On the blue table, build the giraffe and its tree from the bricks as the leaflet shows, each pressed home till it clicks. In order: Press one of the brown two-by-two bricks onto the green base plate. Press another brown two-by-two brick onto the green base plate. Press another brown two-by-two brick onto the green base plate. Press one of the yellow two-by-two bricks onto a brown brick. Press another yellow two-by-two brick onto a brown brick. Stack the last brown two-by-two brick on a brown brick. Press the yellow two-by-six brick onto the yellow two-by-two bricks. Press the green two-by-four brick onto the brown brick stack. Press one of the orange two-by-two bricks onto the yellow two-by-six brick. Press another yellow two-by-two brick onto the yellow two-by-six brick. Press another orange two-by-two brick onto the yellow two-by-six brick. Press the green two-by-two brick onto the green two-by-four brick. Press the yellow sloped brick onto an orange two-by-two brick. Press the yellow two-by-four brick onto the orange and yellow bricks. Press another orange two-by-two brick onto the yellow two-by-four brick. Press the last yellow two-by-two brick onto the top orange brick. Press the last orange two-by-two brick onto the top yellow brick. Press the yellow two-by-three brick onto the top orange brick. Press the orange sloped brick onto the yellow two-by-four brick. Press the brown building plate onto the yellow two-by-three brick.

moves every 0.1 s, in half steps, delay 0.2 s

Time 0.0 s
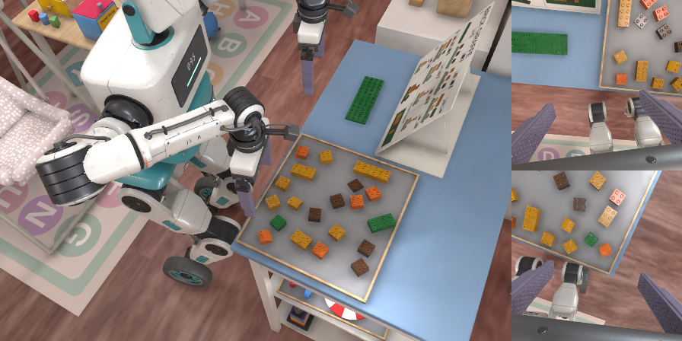C556 R479714380500600500474500404128e415635343 L516704457500600500474500403128e501648530

hold
B500500497
B500500489
B500500477
L500500498 B500500465
R498500499 B500500455
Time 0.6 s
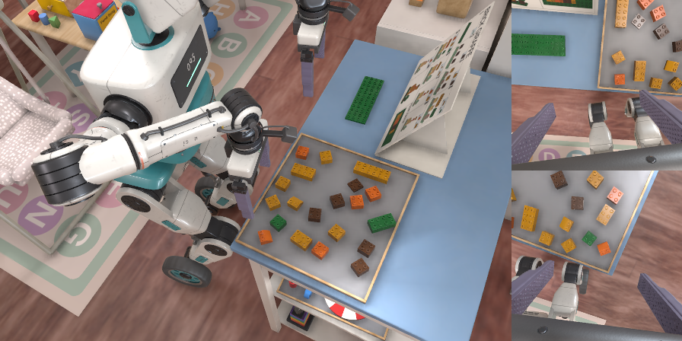C556 R478714379500600500472500404128e413635343 L516704455500600500472500404128e502648529

L499500498 B500500446
B500500438
R499500498 B500500431
B500500427
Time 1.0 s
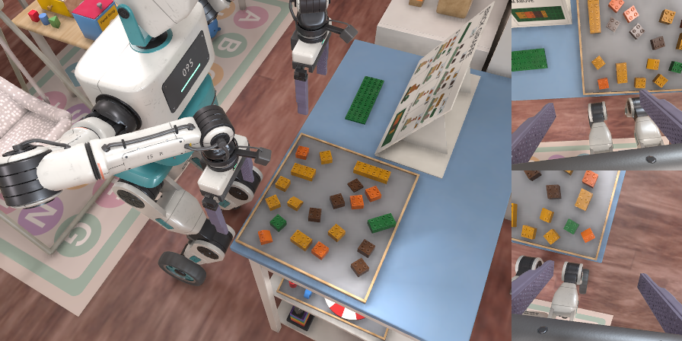C556 R464714369500600500458500409128e398635343 L513704439500600500458500409128e510648515

L499500498 B500500424
B500500423
B500500423
B500500425
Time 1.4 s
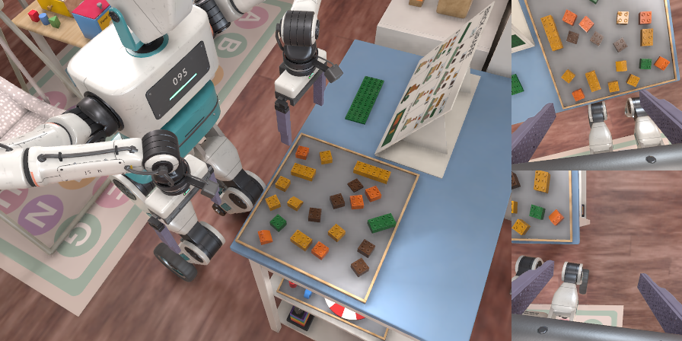C556 R442714358500600500439500421128e371635348 L505704415500600500439500421128e519648491

B500500429
B500500435
B500500442
L501500501 B500500451
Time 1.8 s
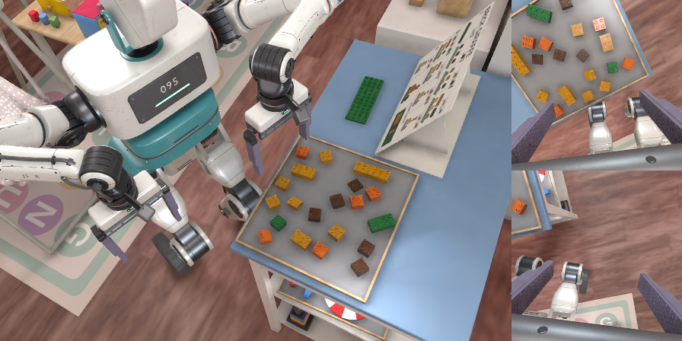C556 R418714353500600500423500437128e346635359 L492704394500600500423500437128e522648465

B500500461
R502500501 L502500501 B500500471
B500500482
R503500499 L502500501
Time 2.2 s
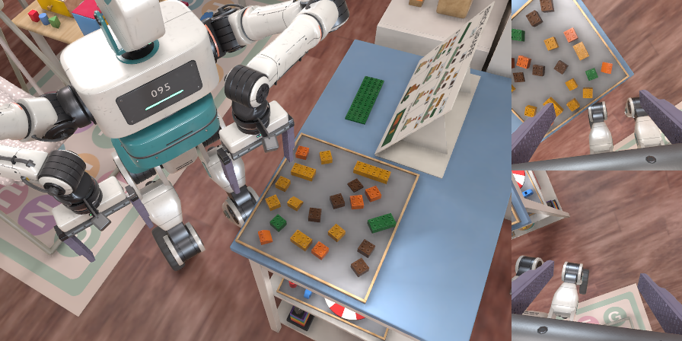C556 R402714352500600500414500448128e331635369 L482704383500600500415500448128e521648447

hold
L502500501
hold
hold
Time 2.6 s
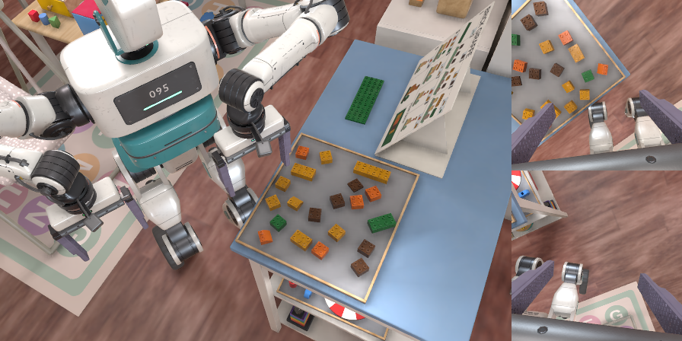C556 R400714353500600500413500450128e328635371 L480704381500600500414500450128e521648443

E503500
E521500
E552500
E584500
E606500
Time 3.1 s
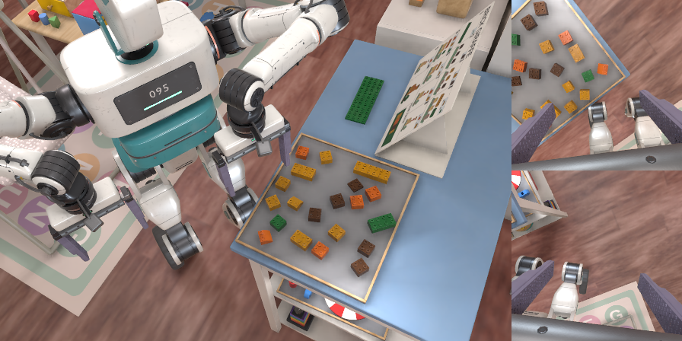C556 R400714352500600500413500450128e328635371 L480704381500600500414500450128e521648444

E609500
E593500
E560500
hold
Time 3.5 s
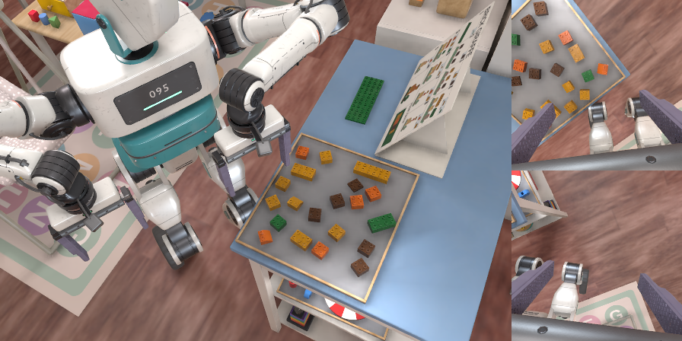C556 R400714352500600500413500450128e328635371 L480704381500600500414500450128e521648444

hold
hold
hold
hold
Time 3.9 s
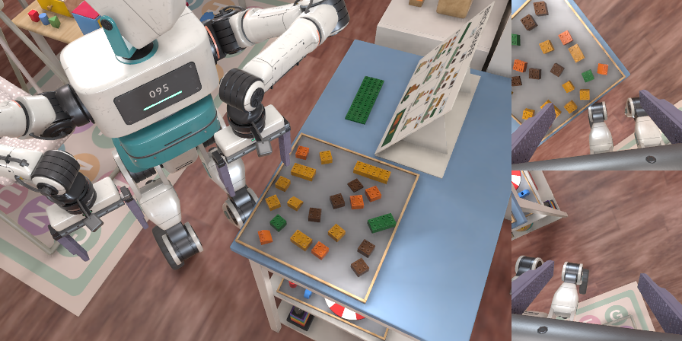C556 R400714352500600500413500450128e328635371 L480704381500600500414500450128e521648444

hold
L507508502500494500460
L517520507500486500460
L532538512500476500460
L546552515500464500500
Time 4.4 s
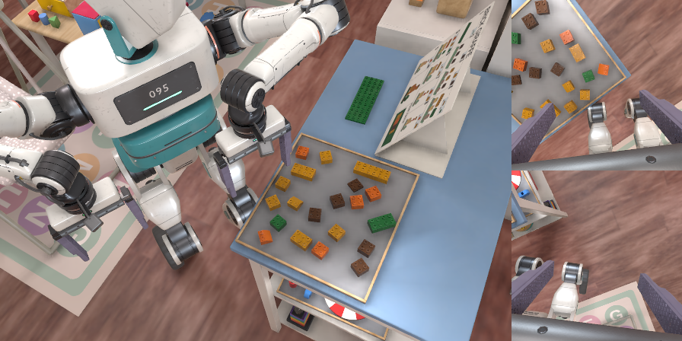C556 R400714352500600500413500450128e328635371 L481705382500600500415500447128e521648444

L559568521500454500500
L568578524500446500460
L573584525500442500460e536532547
L573584525500442500479e532532546
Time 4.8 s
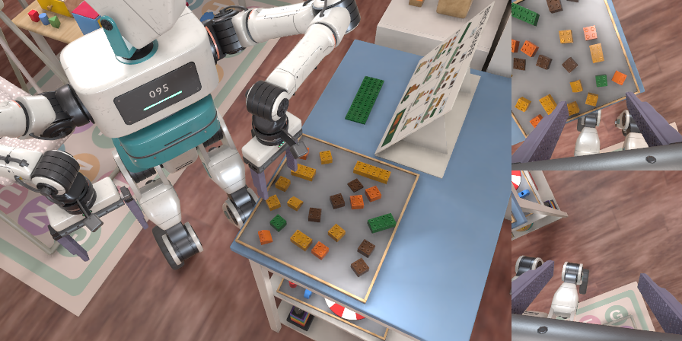C556 R400714352500600500413500450128e328635371 L492718386500600500434500425077e528653450

L571582525500444500500e528536543
L573582525500444500500e526538542
L573584527500442500500e523538539
L571582525499444498500e518532538
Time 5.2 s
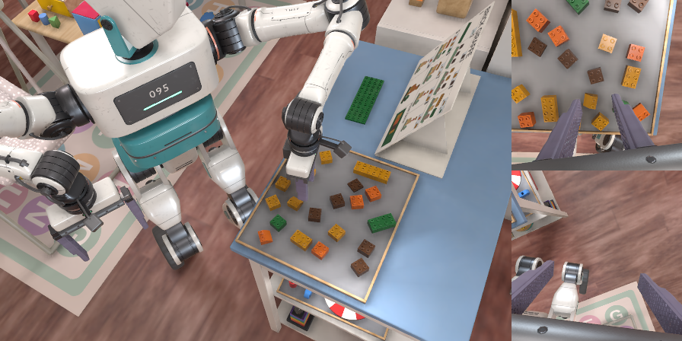C556 R400714352500600500413500450128e328635371 L508736391499600500473500404046e535661460

L561572522499450498500
L551558518499458498500
L536540512500472500500
L524526508500484500500
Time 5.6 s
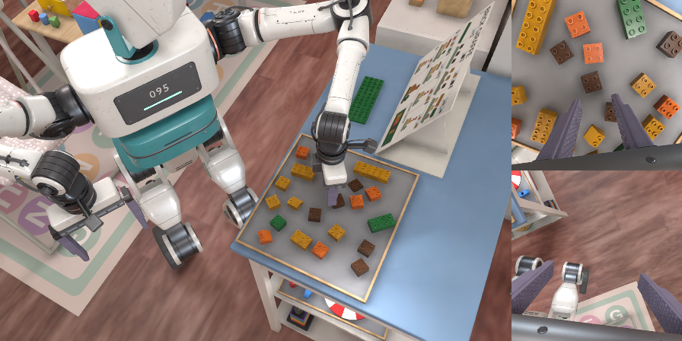C556 R400714352500600500413500450128e328635371 L522753396500600500513500401046e539668467

hold
L503502501499498498500
hold
L500500500500500500500
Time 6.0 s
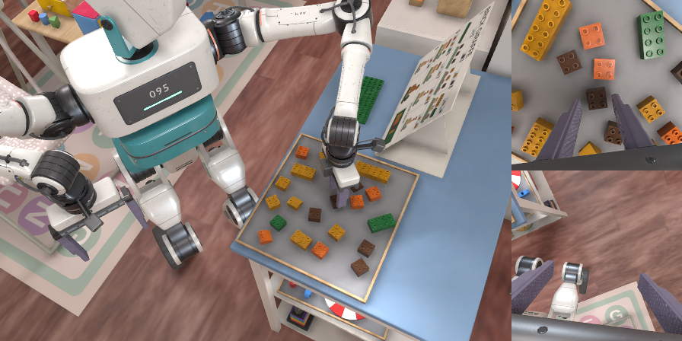C556 R400714352500600500413500450128e328635371 L527758398500600500524500403046e540672470

L499502498
L499514498
L500526500
L500532500
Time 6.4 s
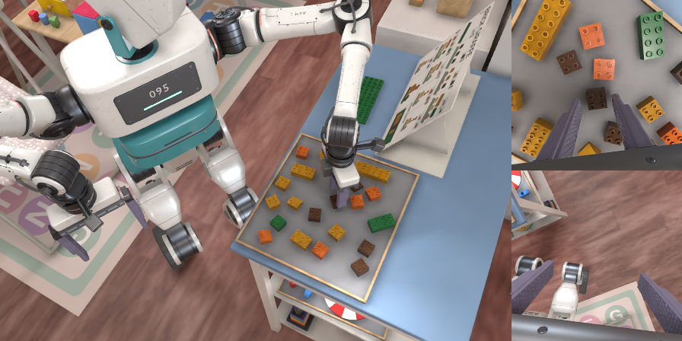C556 R400714352500600500413500450128e328635371 L527758398500600500524500403046e540672470

L500528500500500500460
L500518500500500500460
L500508500500500500460
hold
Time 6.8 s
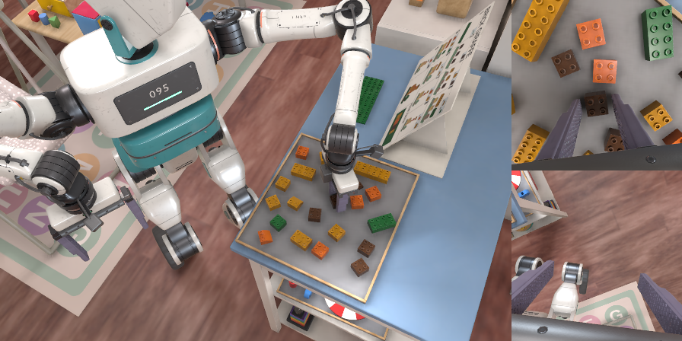C556 R400714352500600500413500450128e328635371 L527764398500600500524500403046e540674468

L500500500500500500464
hold
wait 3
L500486500
L502470506500498500500
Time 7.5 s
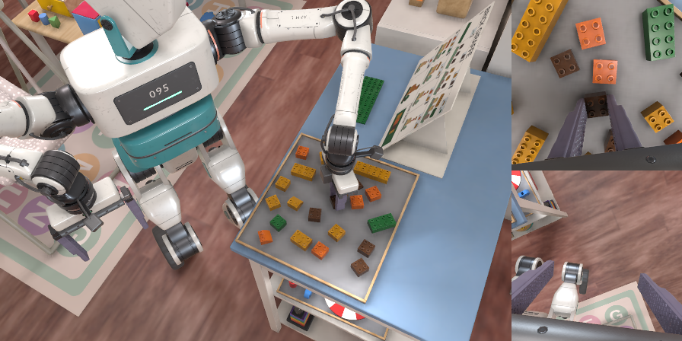C556 R400714352500600500413500450128e328635371 L527765398500600500524500403030e540674468

L510460526500486500500
L518458551500474500500
L529474581500458500500
L538494603500446500500
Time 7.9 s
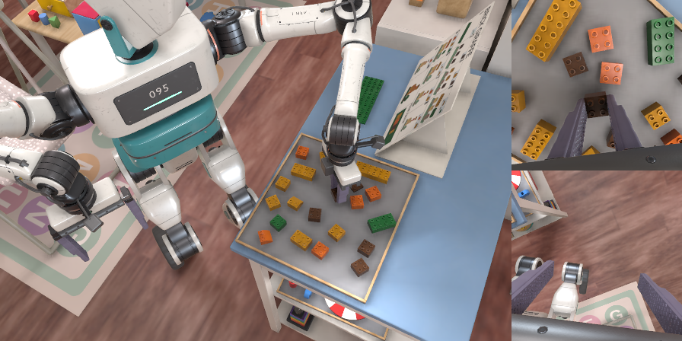C556 R400714352500600500413500450128e328635371 L528758402500600500531500405030e540673472

L542504615501440502500
L542504617503440501500
L540506617503442501500
L540506617502446499500
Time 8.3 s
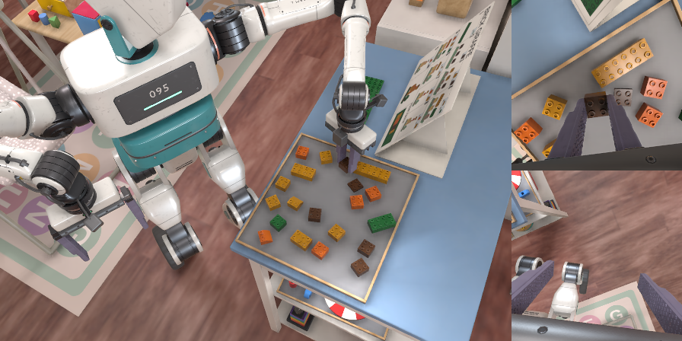C556 R400714353500600500413500450128e328635371 L536756424500600499566499425030e540677496

L542506617502460499500
L544506616502474499500e442560591
L543506618502486499500e436556583
L542506617e434550571
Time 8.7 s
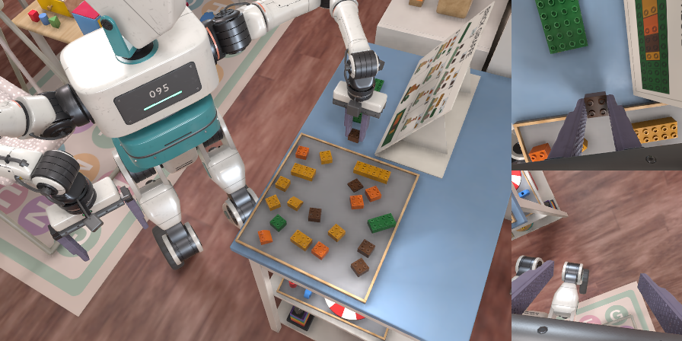C556 R400714353500600500413500450128e328635371 L545757450500600499588500452030e532687521

L543504618e435544560
L544504616e440532547
L543506618e443522542
L542504617e452512532
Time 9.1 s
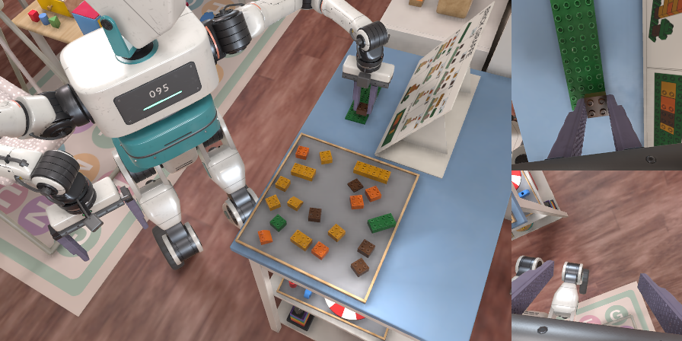C556 R400714352500600500413500450128e328635371 L554758475500600499590500456030e517699538

L540504605e465488527
L534506588
L522510556
L511514530
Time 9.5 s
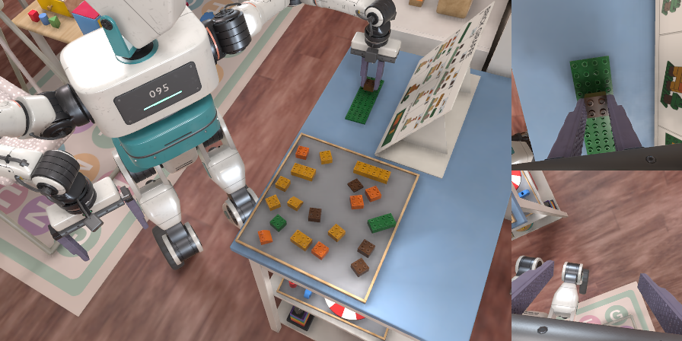C556 R400714353500600500413500450128e328635371 L563760499500600499590500456030e506701546

L506512511
L503508501
hold
hold
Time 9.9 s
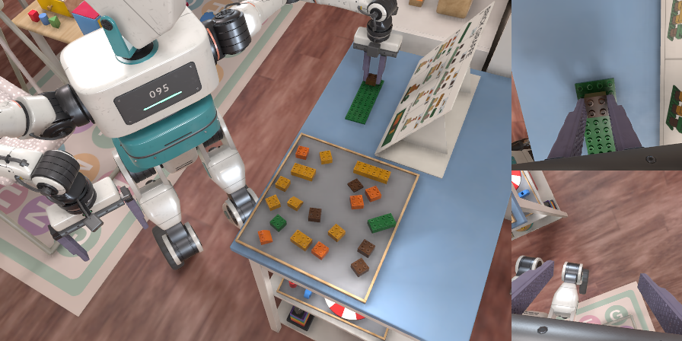C556 R400714352500600500413500450128e328635371 L565762505500600500590500456030e503700548

hold
L499504498
L499510498
L500512500
L500512500
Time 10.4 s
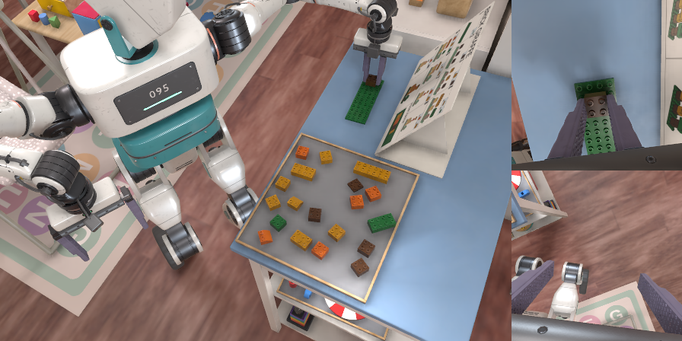C556 R400714352500600500413500450128e328635371 L565763504500600500590500456030e503700547

L500514500
L498518501501500502500
hold
L498514501
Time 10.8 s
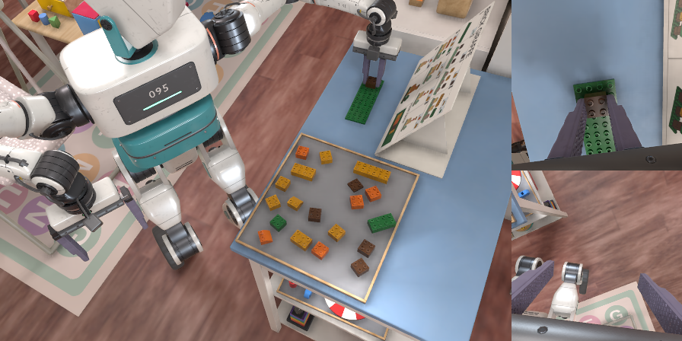C556 R400714352500600500413500450128e328635371 L565765504500600500590500456030e503700548

hold
hold
L500508500
L500502500500500500516e499508498
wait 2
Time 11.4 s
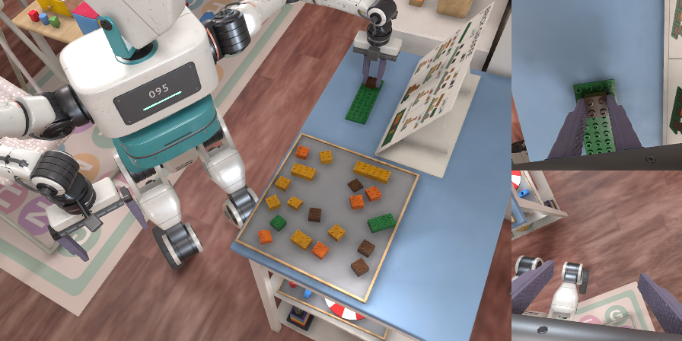C556 R400714352500600500413500450128e328635371 L565765504500600500590500456030e504700547

hold
hold
hold
L500496500
L499486498
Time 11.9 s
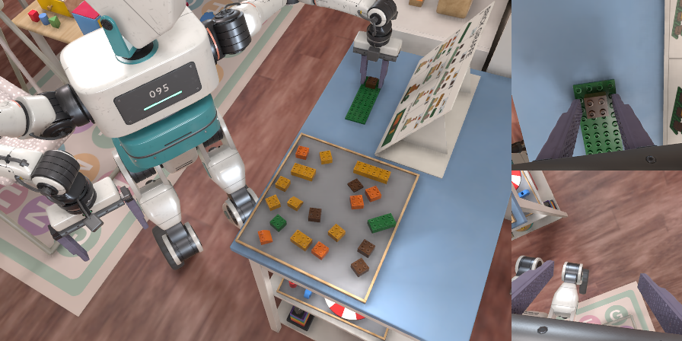C556 R400714352500600500413500450128e328635371 L565765504500600500590500456046e503701547

L498474494
L488464472500498500500
L474464446500496500500
L462478418500496500500e524498485
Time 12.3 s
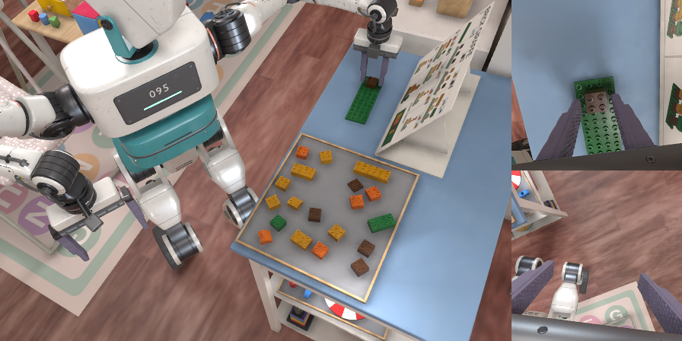C556 R400714353500600500413500450128e328635371 L565761503500600500590500456046e504700547

L455492399500494500500e536496476
L452498390500492500500e546490468
L448500391499492503500e550486463
L448502391499494503500e558478454
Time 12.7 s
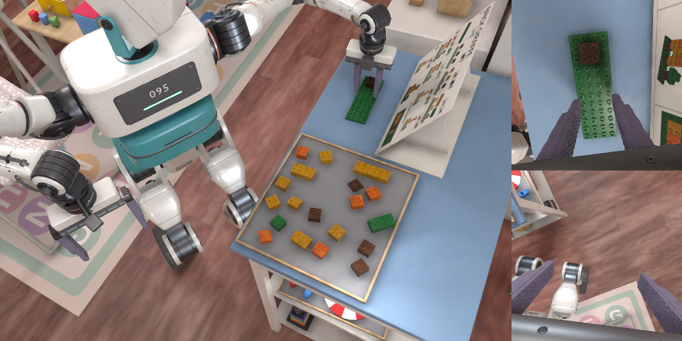C556 R400714353500600500413500450128e328635371 L556757484501600501592499460046e509699544

L450502391498494501500e561468446
L449500389498492501500e563466434
L449500389498492501500
L449500389498494501500
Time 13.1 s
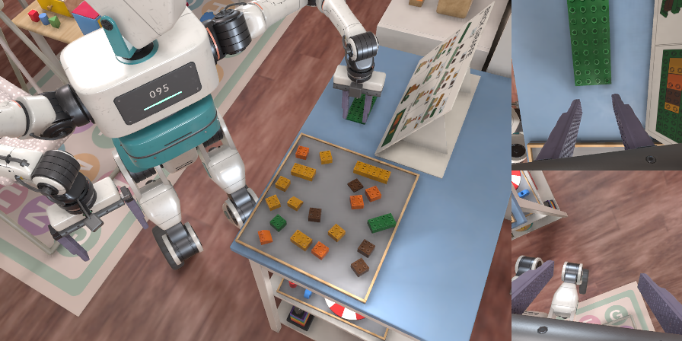C556 R400714352500600500413500450128e329635371 L545757461500600501593500464046e522694534

L449500389498494501500
L449500389498492501500
L449500389498492501500
L449500389496492501500
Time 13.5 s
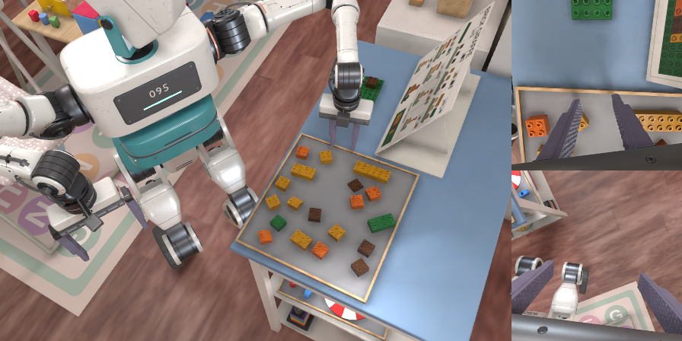C556 R400714352500600500413500450128e329634371 L533757437501600501595500469046e535684514

L451500388496492501500
L450500386498494501500e502470372
L449500389498494501500e491474376
L454498397498494501500e484484391
